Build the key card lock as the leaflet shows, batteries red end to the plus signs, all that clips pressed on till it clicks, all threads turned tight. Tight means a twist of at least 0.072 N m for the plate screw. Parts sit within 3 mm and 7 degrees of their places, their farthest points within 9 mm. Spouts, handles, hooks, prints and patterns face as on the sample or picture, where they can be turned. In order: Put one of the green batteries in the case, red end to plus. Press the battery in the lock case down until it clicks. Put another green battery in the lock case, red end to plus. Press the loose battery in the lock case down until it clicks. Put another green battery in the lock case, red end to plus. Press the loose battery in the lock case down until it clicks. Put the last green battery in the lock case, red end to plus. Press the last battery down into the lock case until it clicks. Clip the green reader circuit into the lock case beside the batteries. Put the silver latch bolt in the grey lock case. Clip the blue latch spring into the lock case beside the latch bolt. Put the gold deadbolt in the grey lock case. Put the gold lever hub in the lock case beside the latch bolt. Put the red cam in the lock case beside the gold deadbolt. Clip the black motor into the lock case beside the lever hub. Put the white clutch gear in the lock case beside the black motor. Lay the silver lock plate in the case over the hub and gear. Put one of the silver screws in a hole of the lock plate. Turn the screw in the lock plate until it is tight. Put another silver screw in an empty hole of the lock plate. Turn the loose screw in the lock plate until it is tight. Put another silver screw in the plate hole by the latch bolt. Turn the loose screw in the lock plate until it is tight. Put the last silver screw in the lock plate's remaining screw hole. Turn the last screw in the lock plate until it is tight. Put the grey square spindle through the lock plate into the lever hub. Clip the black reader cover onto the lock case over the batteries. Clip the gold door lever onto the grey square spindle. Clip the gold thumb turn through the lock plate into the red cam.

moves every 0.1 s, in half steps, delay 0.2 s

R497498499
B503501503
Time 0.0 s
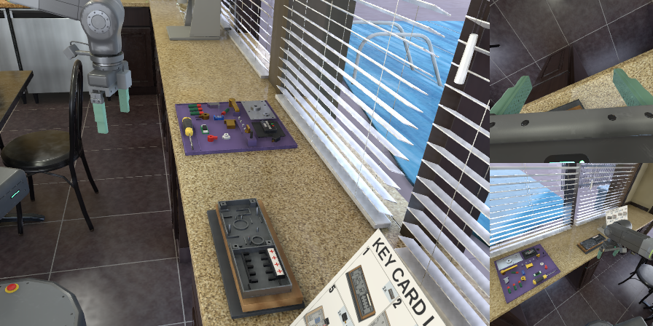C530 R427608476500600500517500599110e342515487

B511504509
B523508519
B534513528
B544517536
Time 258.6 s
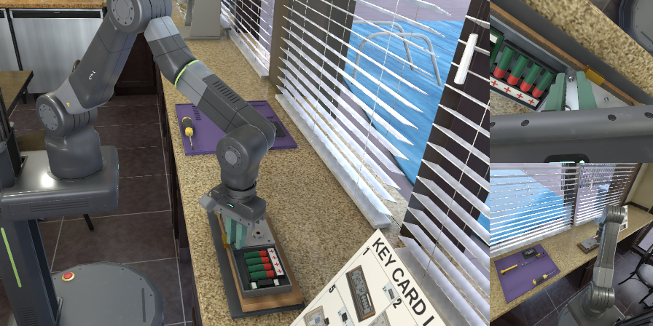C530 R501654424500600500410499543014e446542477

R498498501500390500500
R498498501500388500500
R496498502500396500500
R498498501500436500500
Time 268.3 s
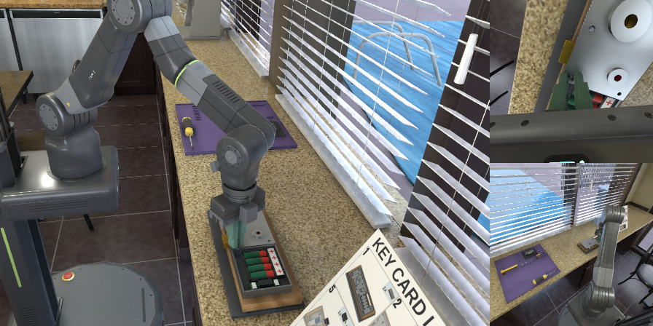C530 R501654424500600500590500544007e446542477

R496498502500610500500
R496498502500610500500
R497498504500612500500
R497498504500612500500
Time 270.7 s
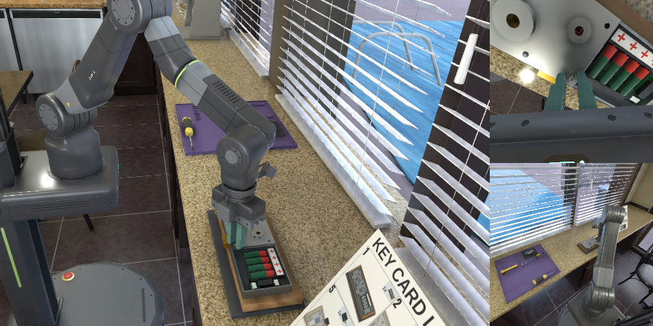C530 R501654424500600500581500442014e446542477

R496498502502390499500
R498498501502388499500
R498498501500388500500
R498498501500390500500
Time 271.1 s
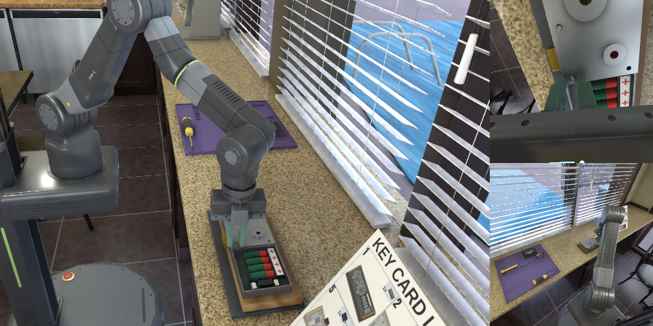C530 R501654424500600501595500531014e446542477

R496498502500390500500
R496498502500388500500
R498498501500388500500
R498498501500390500500
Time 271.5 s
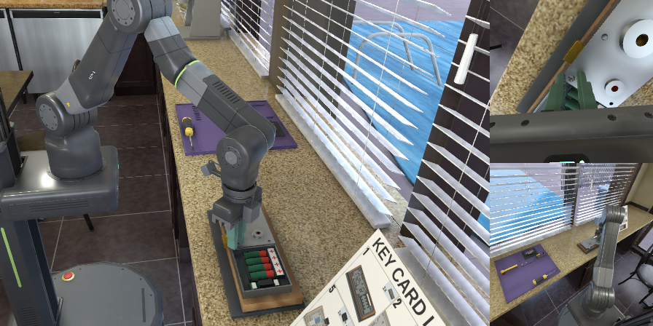C530 R501654424500600500541500591014e446542477

R498498501500390500500
R497498504500388500500
R499498503500388500500
R498498501500388500500
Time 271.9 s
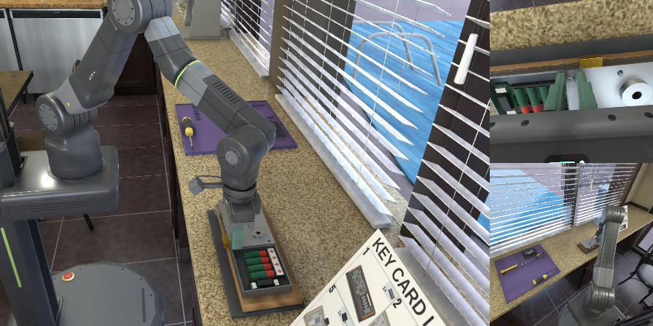C530 R501654425499600500461500592014e446542477

R497498499502390499500
R496498502502390499500
R496498502499388498500
R498498501499388498500
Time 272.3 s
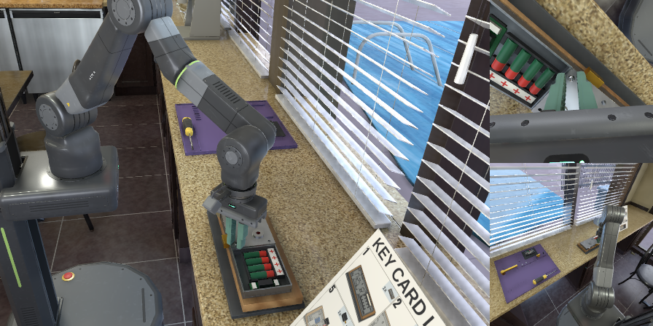C530 R501654424499600500410499543014e446542477

R498498501500390500500
R498498501500390500500
R499498503500396500500
R498498501500434500500
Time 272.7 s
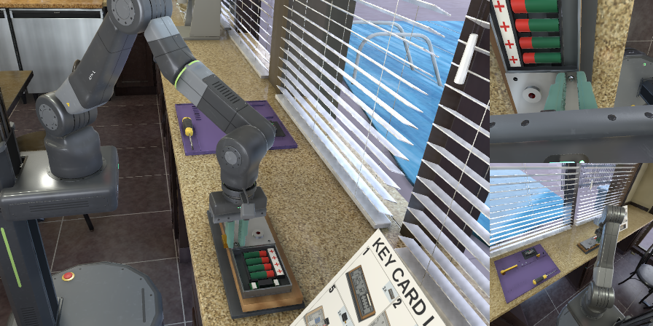C530 R501654424500600500407500463014e446542477

R498498501
hold
hold
R496498502499502498486
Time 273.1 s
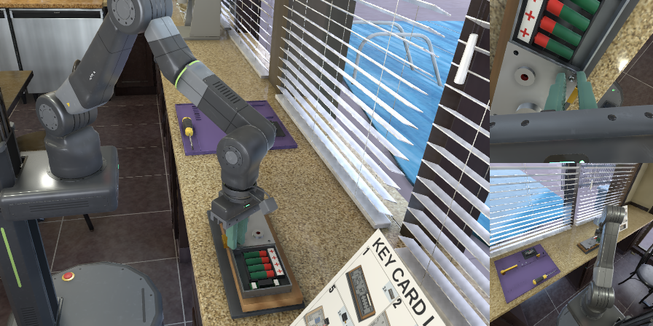C530 R501654424499600500429500430014e446542477

R496498502499512498500
R498498501500550500500
R498498501500588500500
R498498501500606500500
R498498501500610500500
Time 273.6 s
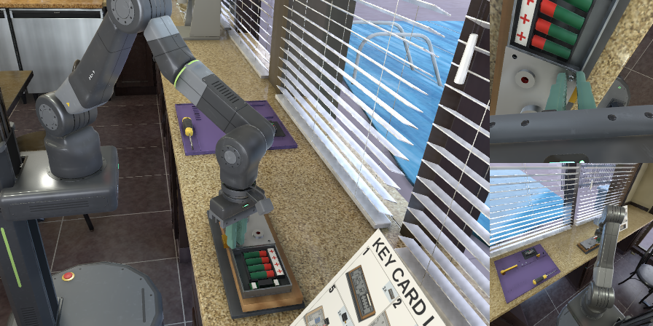C530 R501654425500600500413500450008e446542477

R498498501500612500500
R498498501500612500500
R498498501500610500500
R496498502498610501500
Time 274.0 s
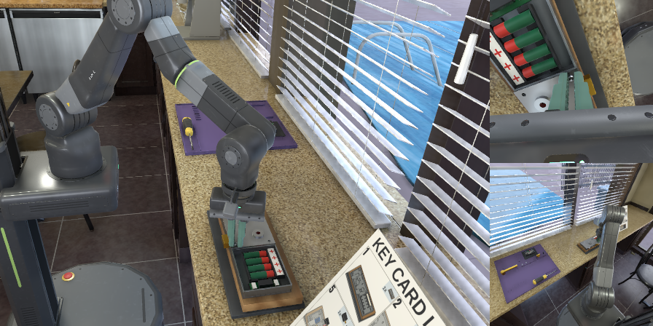C530 R501654425500600500404500529007e446542477

R496498502498612501500
R496498502500612500500
R496498502500610500500
R496498502500610500500
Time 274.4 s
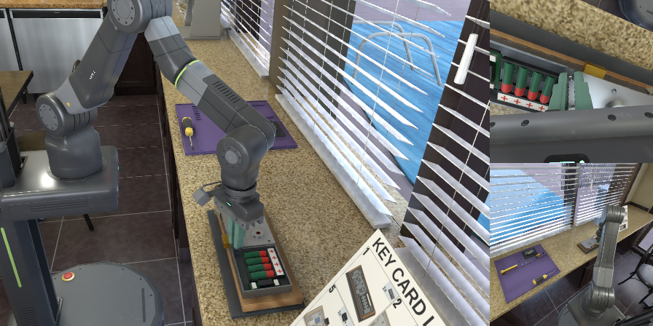C530 R501654424500600500457500590007e446542477

R496498502500612500500
R496498502500612500500
R496498502500610500500
R496498502500610500500
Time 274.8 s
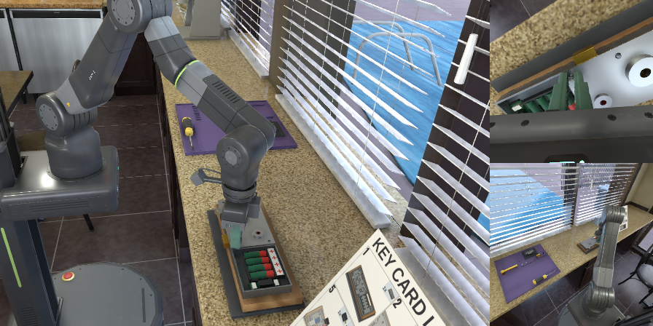C530 R501654424500600500538500593007e446542477

R496498502500612500500
R496498502500612500500
R496498502500610500500
R497498504500610500500
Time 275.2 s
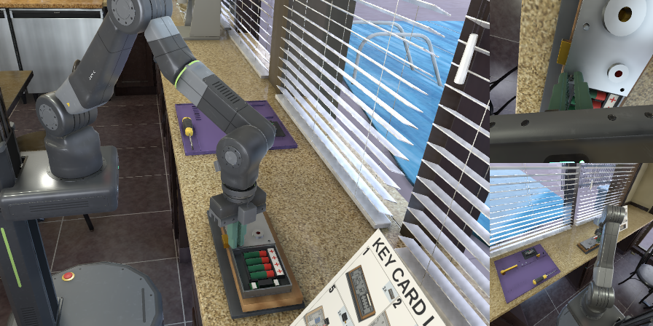C530 R501654424500600500594500535007e446542477

R497498504500612500500
R497498504500612500500
R497498504500610500500
R497498504499610498500
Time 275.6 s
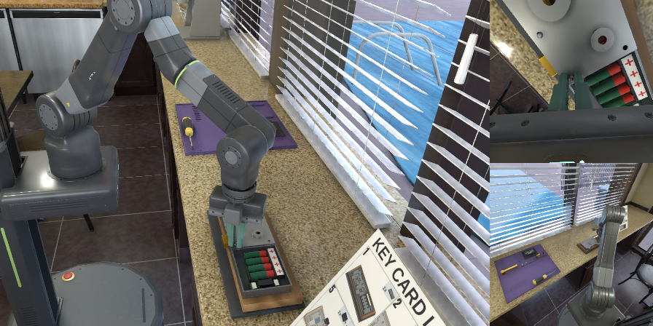C530 R501654424500600500589500455007e446542477

R499498503499612498500
R499498503500612500500
R498498501500610500500
R498498501500602500500
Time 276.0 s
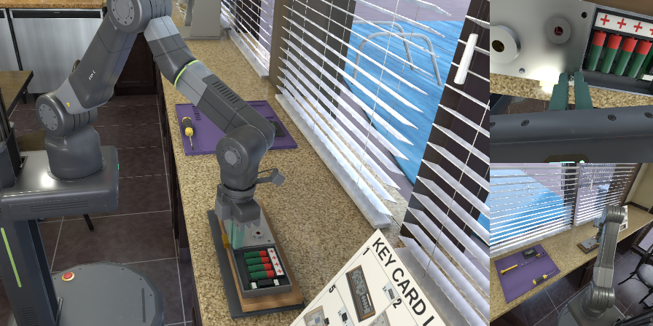C530 R501654424500600500527500404007e446542477

R498498501499566498500
hold
R498498501500504500500
hold
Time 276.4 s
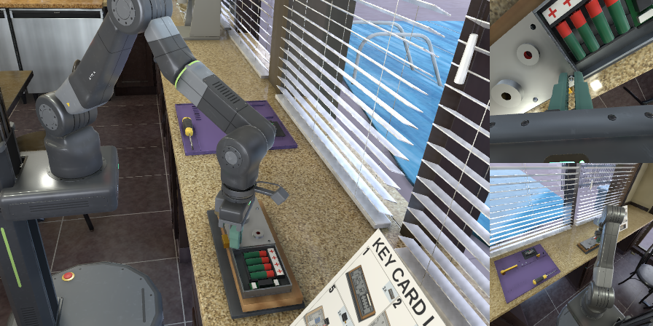C530 R501654424500600500468500405007e446542477

hold
R498498501499498498510
R498498501499488498507
R498498501500450500500
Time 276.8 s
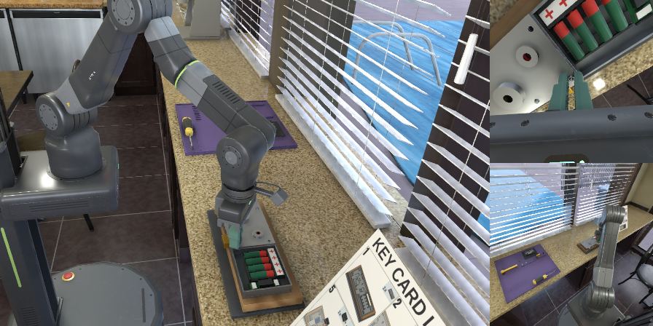C530 R501654424500600500468500405007e446542477

R498498501500410500500
R498498501500392500500
R497498504500390500500
R497498504500390500500
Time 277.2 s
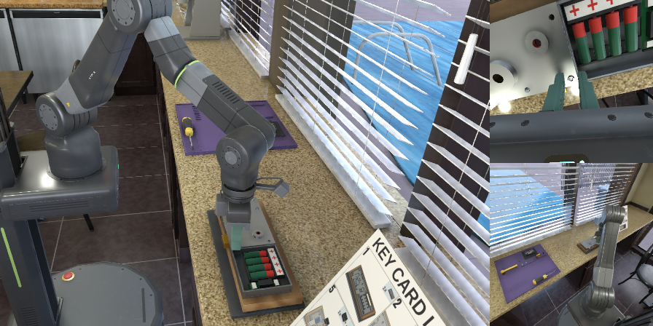C530 R501654424500600500513500401015e446542477

R498498501500390500500
R498498501500388500500
R498498501500388500500
R498498501502390499500
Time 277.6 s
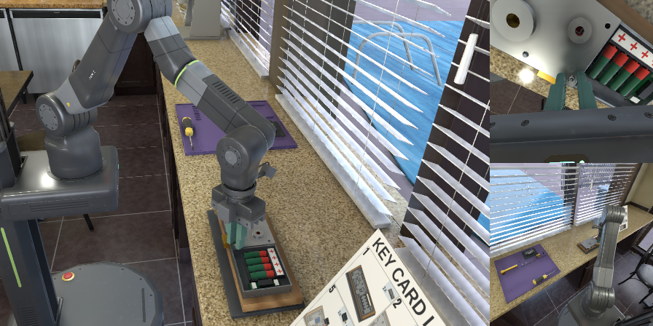C530 R501654424500600500587500451014e446542477

R498498501502390499500
R496498502500388500500
R496498502500388500500
R498498501500390500500
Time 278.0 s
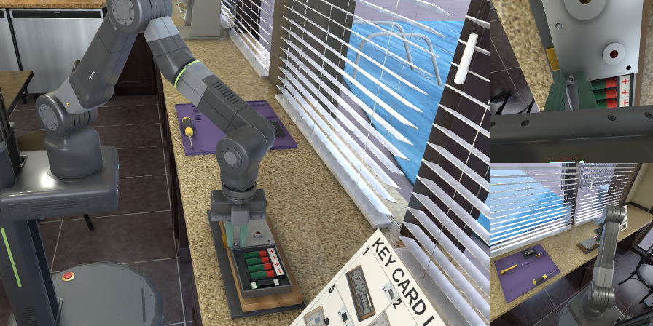C530 R501654424500600500595500531014e446542477

R498498501500390500500
R497498504500388500500
R496498502500388500500
R498498501500390500500
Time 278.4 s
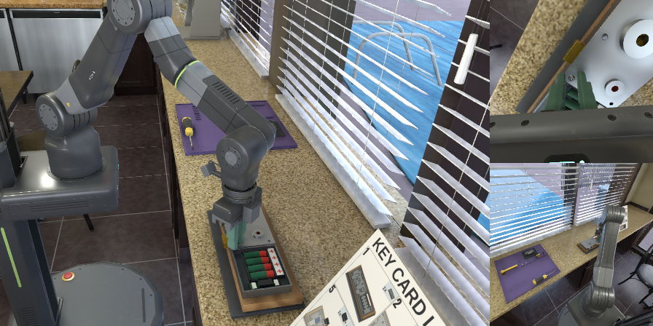C530 R501654425500600500541500591014e446542477

R498498501500390500500
R498498501499388498500
R498498501499388498500
R498498501500390500500
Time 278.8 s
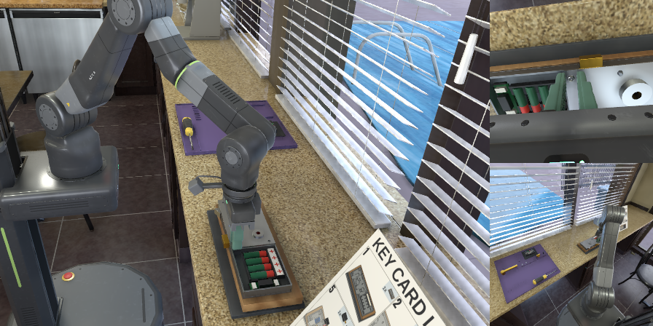C530 R501654424500600500461500592014e446542477

R498498501500390500500
R496498502500388500500
R496498502500388500500
R498498501500390500500
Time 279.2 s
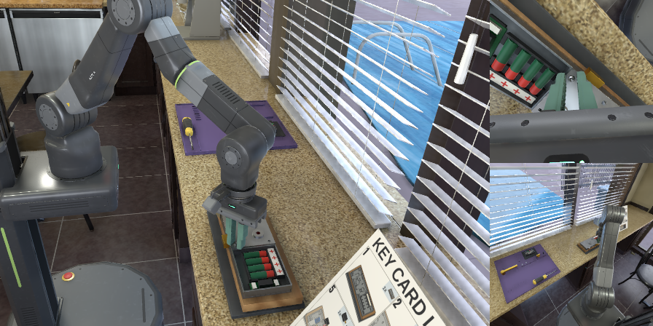C530 R501654424500600500406500533014e446542477

R498498501500390500500
R498498501500388500500
R499498503500396500500
R499498503499436498500
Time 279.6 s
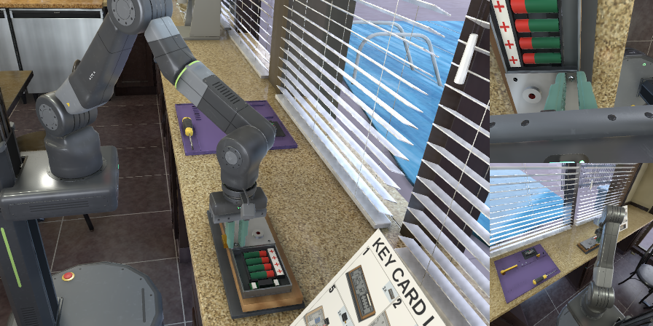C530 R501654424499600500407499462014e446542477

R496498502499476498500
hold
hold
R498498501500502500486
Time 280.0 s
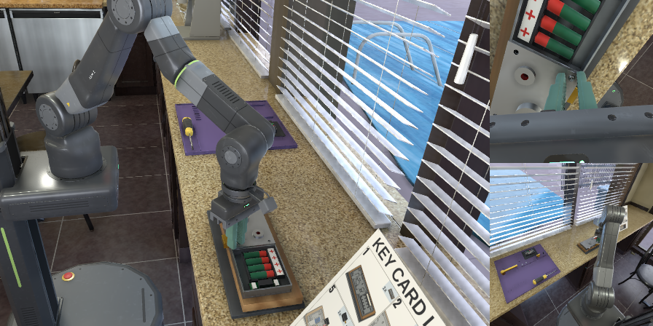C530 R501654424500600499429500429014e446542478

hold
hold
hold
hold
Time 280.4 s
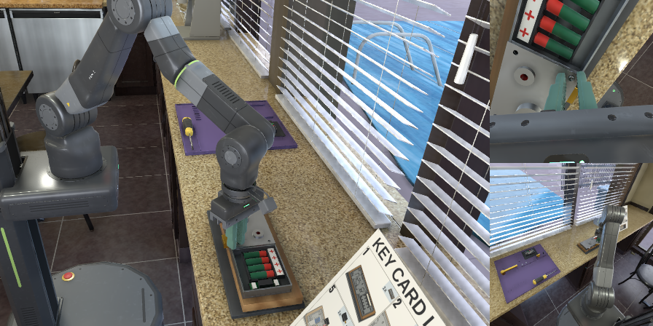C530 R501654424500600500429500430014e446542478

hold
R498498501500506500500
R498498501500544500500
R498498501500584500500
R498498501500604500500
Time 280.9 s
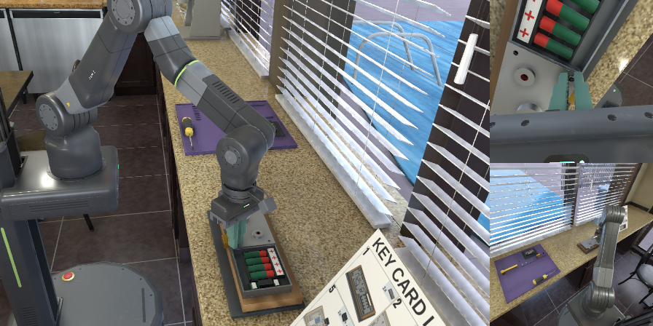C530 R501654424500600500425500434007e446542477

R498498501500608500500
R498498501500608500500
R498498501500606500500
R496498502499606498500
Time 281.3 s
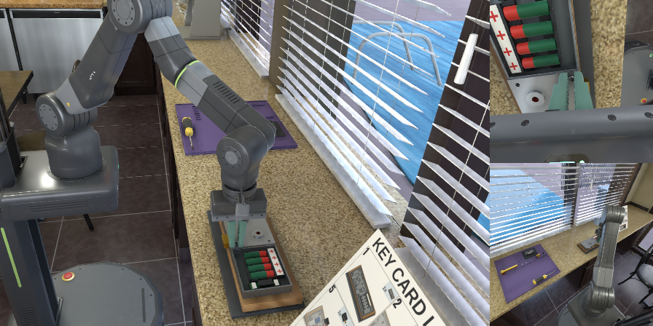C530 R501654424500600500400500504007e447542477

R496498502499608498500
R496498502500608500500
R496498502501608502500
R496498502500608500500
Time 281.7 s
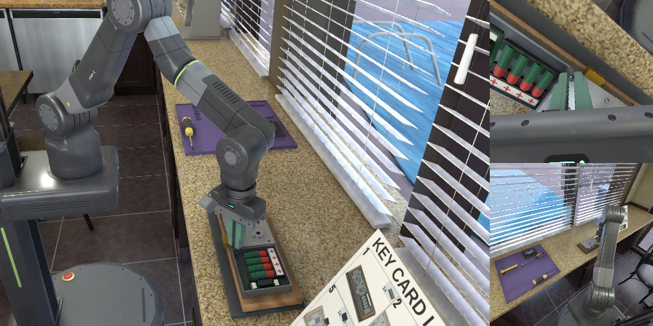C530 R501654424500600500434500575007e446542477

R496498502500608500500
R496498502500608500500
R496498502500608500500
R496498502500606500500
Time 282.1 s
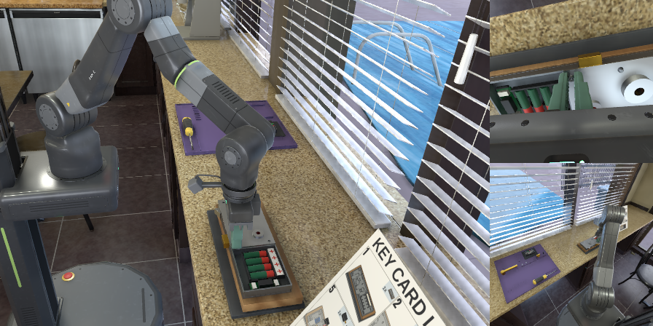C530 R501654424500600500508500600007e446542477

R496498502501606502500
R496498502501608502500
R498498501500610500500
R498498501499608498500
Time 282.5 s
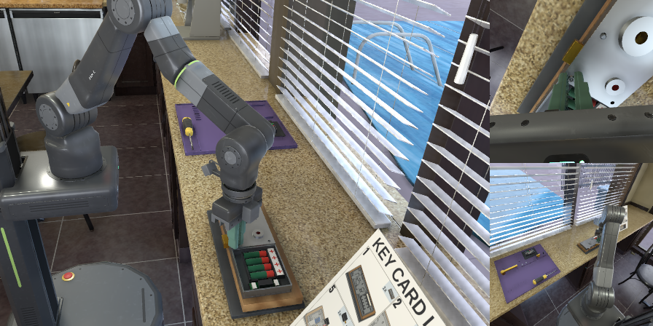C530 R501654425500600500577500564008e446542477

R498498501499608498500
R498498501500608500500
R498498501500608500500
R496498502500608500500
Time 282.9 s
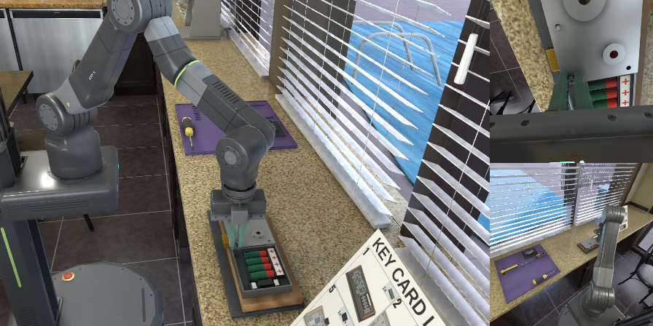C530 R501654425500600500600500499007e446542477

R496498502500610500500
R496498502500610500500
R496498502500600500500
R498498501500562500500
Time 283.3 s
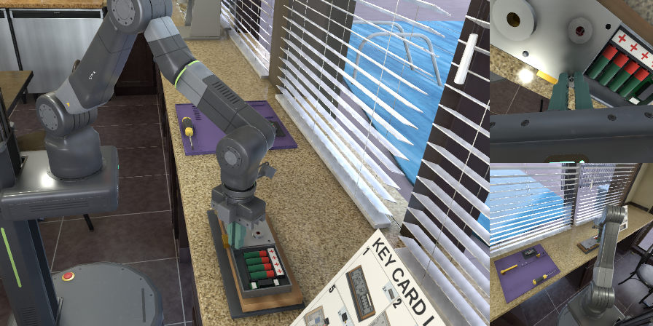C530 R501654424500600500561500421008e446542477

R498498501500524500500
hold
hold
R498498501500500500510
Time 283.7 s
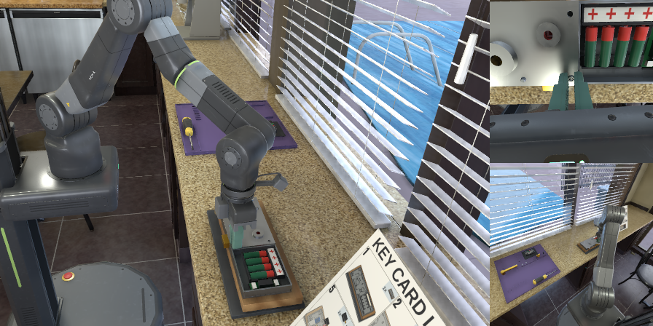C530 R501654424500600500527500404007e446542477

R498498501500500500504
hold
hold
hold
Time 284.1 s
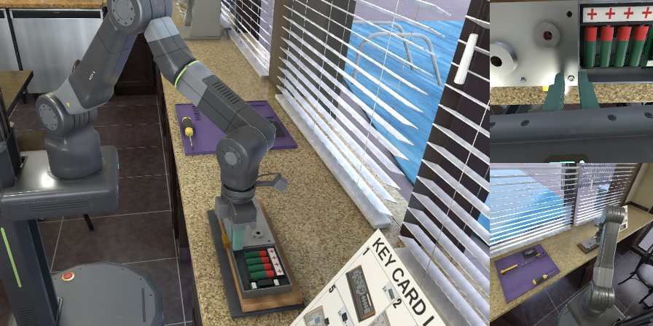C530 R501654424500600501527501404017e446542477

hold
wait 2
R497476504
R497458504
R496466502
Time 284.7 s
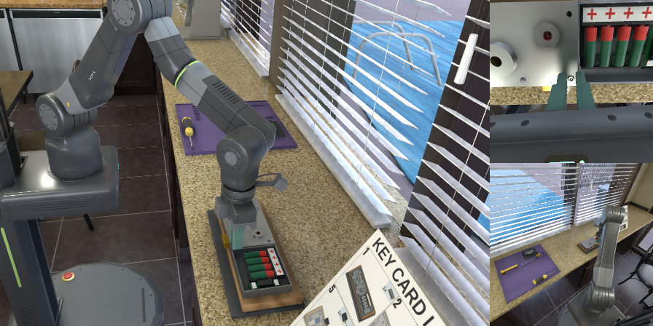C530 R501654424500600501527501404011e446541478

hold
hold
hold
R498496522499492498509
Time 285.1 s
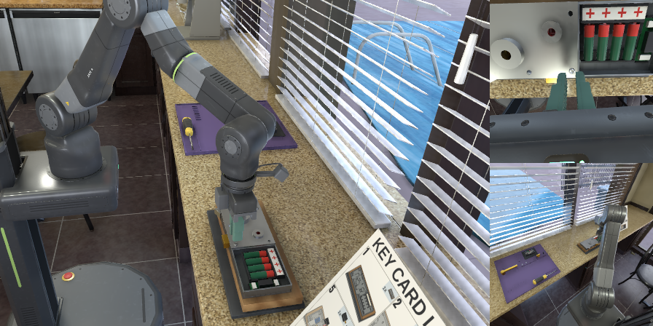C530 R501649424500600500527500404011e444540478

R499494546499484498500
R500494568500474500500
R500498581500466500500
R501498590500462500500
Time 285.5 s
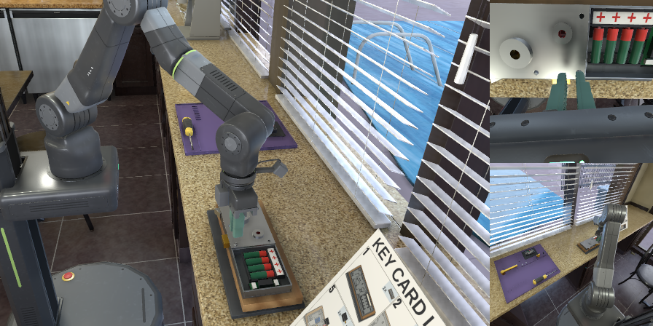C530 R501648431500600500535500406017e443537483

R500498593500462500500
R500498593500462500500
R500498593500462500500
R500498593500462500500
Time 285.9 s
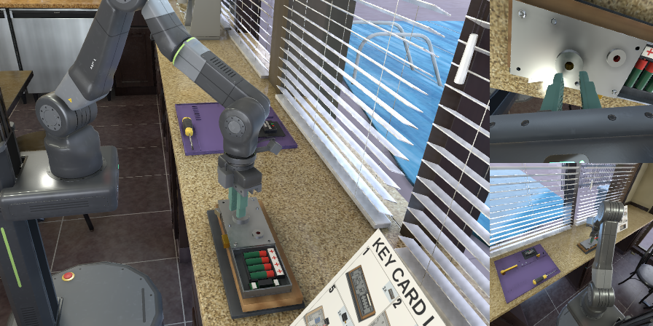C530 R501648450500600500560500420020e441532494

R502498592500462500500
R500498593500460500500
R500498593502460499500
R500498593503462501500
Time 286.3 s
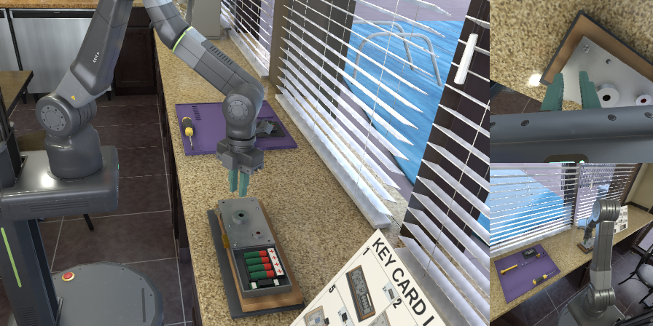C530 R502648470500600499580500440020e439529504

R502500592500462500500
R500498593500462500500
R500498593502462499500
R500498593502462499500
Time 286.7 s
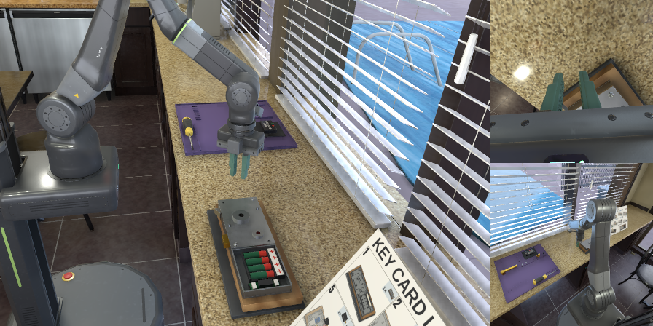C530 R502648490500600499594500466020e437527513

R502498592500462500500
R499498591500462500500
R499500591501462502500
R501498590503462501500
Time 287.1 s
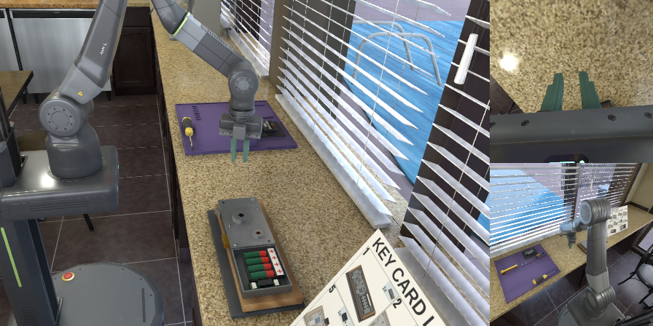C530 R502648510500600499600500494020e435526522

R502498592502462499500
R500498593502462499500
R500500593500462500500
R501500590500462500500
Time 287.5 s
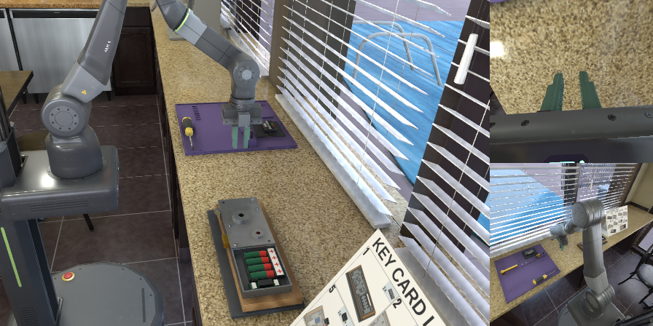C530 R503648530500600500597500523020e435526531

R501498590502460499500
R501498590502460499500
R501498590500462500500
R501500590500462500500
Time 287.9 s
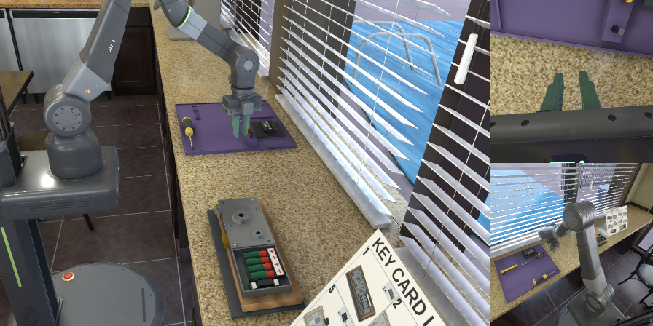C530 R503648550500600500586500550020e435528540

R501498590503462501500
R501498590503462501500
R501500590500462500500
R502500592500462500500
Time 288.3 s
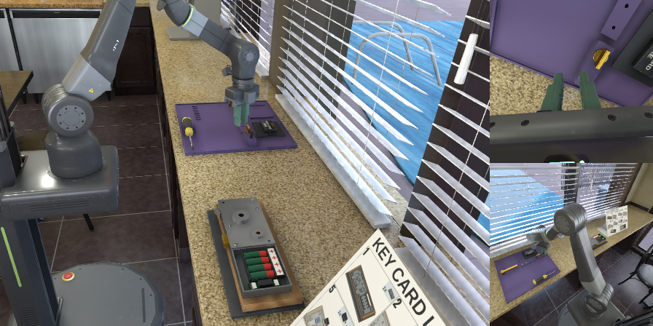C530 R503648570500600500568500573020e435531549

R501500590502462499500
R501506583502464499500
R499512575500466500500
R501520561500472500500
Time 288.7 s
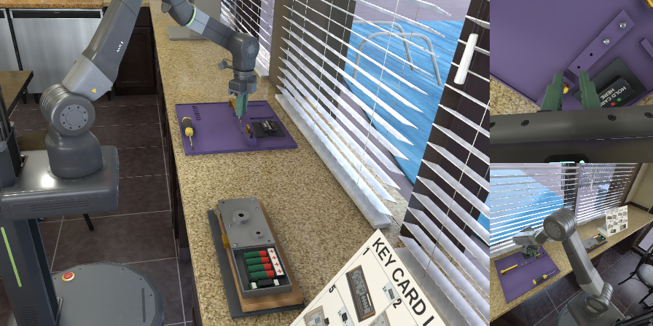C530 R504649590500600500545500589020e436536559

R500526543502478499500
R500526521502486499500
R498520505502492499500
R497512499
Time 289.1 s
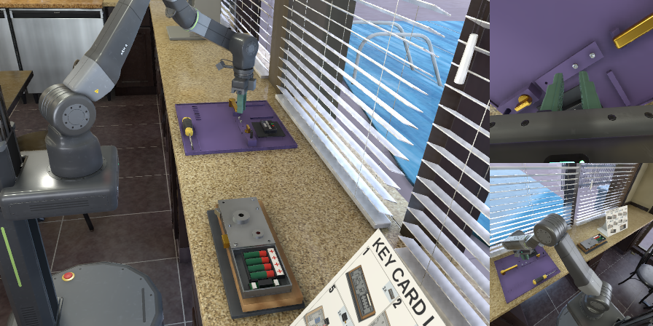C530 R504654602500600500526500596020e438541566

hold
R499498498
hold
hold
